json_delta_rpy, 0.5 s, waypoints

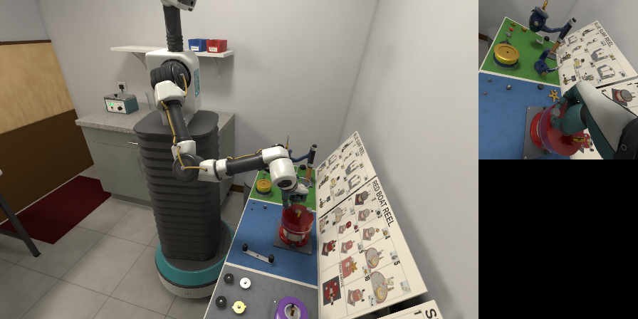R 483 -352 135, -1 -1 -100, 64 77 -1, 6, tips 14 32 124, 15 62 126, 7 44 72, -10 40 64, -21 40 58. Base. Camera 334 -1015 712, -6 86 -51, 100 8 2

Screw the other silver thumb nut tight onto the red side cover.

{"arm": {"position": {"x": -0.4, "y": 0.1, "z": 0.4}, "rotation": {"roll": -0.1, "pitch": -0.4, "yaw": -61.1}, "grip": 0.00, "thumb": {"thumb_x": 3.0, "thumb_y": 15.9, "thumb_z": -4.8}, "index": {"index_x": 3.0, "index_y": -19.7, "index_z": -6.7}, "middle": {"middle_x": 0.1, "middle_y": 0.2, "middle_z": -5.6}, "ring": {"ring_x": 0.1, "ring_y": -0.1, "ring_z": -5.6}, "little": {"little_x": 0.4, "little_y": 0.0, "little_z": -4.5}}}
